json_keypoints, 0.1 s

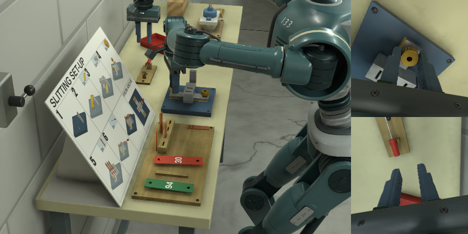R 590 -300 108, 1 0 -100, 100 -1 1, 25. L 443 -64 52, 0 0 -100, 37 -93 0, 26. Base. Camera 216 1493 891, 12 -85 -52, -99 -15 1
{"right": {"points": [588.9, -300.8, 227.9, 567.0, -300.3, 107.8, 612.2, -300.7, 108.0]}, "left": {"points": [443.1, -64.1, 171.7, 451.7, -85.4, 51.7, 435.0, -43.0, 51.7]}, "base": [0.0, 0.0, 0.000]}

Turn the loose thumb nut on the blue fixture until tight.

{"right": {"points": [588.8, -300.7, 227.9, 566.9, -300.3, 107.7, 612.2, -300.7, 108.0]}, "left": {"points": [443.5, -64.0, 171.8, 441.5, -83.9, 51.8, 445.7, -44.5, 51.7]}, "base": [0.1, -0.1, 0.000]}
